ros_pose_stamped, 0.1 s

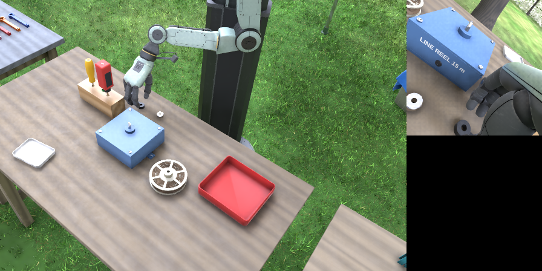R 284 -298 44, 1 0 -100, 91 -41 1, 40, tips 20 27 149, 31 86 150, 8 86 150, -14 49 80. Camera 1288 113 1021, -67 -10 -74, -22 97 7
pose: {position: {x: 0.2841, y: -0.2985, z: 0.0439}, orientation: {x: 0.839, y: 0.544, z: 0.004, w: 0.005}}
gripper: {position: 0.0399}
thumb: {thumb_x: 0.0195, thumb_y: 0.0267, thumb_z: 0.1490}
index: {index_x: 0.0310, index_y: 0.0856, index_z: 0.1501}
middle: {middle_x: 0.0083, middle_y: 0.0858, middle_z: 0.1497}
ring: {ring_x: -0.0136, ring_y: 0.0485, ring_z: 0.0799}

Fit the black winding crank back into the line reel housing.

pose: {position: {x: 0.2842, y: -0.2991, z: 0.0278}, orientation: {x: 0.839, y: 0.544, z: 0.004, w: 0.005}}
thumb: {thumb_x: 0.0198, thumb_y: 0.0269, thumb_z: 0.1487}
index: {index_x: 0.0312, index_y: 0.0857, index_z: 0.1502}
middle: {middle_x: 0.0082, middle_y: 0.0860, middle_z: 0.1498}
ring: {ring_x: -0.0136, ring_y: 0.0485, ring_z: 0.0797}
